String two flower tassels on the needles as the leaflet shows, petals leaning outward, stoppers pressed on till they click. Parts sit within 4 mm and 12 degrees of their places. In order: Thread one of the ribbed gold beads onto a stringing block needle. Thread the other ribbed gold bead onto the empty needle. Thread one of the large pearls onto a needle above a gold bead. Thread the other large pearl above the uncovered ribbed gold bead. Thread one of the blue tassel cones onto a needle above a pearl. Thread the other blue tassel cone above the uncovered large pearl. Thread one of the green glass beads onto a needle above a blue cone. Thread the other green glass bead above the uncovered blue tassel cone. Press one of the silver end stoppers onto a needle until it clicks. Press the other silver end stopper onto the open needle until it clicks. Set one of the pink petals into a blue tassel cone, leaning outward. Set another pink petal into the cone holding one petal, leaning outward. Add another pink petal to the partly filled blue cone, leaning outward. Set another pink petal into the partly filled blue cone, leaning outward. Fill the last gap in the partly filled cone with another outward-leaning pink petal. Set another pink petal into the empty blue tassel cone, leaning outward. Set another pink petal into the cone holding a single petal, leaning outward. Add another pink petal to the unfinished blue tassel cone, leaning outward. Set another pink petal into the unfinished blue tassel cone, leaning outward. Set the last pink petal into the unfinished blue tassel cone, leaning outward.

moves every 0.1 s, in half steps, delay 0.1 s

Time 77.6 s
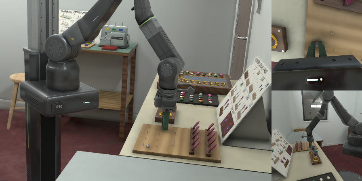C516 R536633603500600500511500401011e499497637

R499454508500502500500
R501428536500504500500
R506412568500508500500
R508412592500512500500
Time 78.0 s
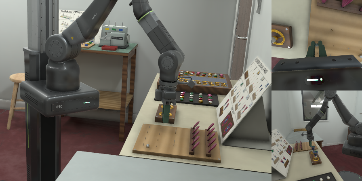C516 R537624606500600500509500400011e494491641

R512422605500514500500
R513436615500514500500
R515446621502514500500
R513462625502516500500
